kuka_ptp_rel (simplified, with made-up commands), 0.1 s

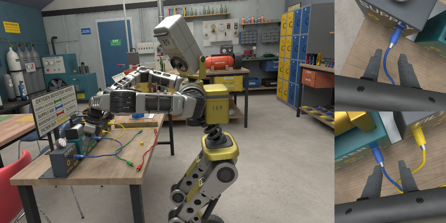R joints 107 14 -111 85 -94 72 -97, 543 -45 105, 37 -8 -93, -20 -98 0, 30. L joints 107 39 -111 98 -99 71 -107, 540 189 105, 37 8 -93, 21 -98 0, 30. Torso joints 330. Base. Camera 74 1134 520, 8 -96 -27, -100 -7 -7

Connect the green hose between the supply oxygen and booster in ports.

R: PTP_REL {A1 0.81, A2 1.61, A3 -0.42, A4 3.28, A5 -0.30, A6 1.18, A7 4.67}
L: PTP_REL {A1 0.45, A2 -0.36, A3 -0.15, A4 2.16, A5 -0.29, A6 2.24, A7 6.34}
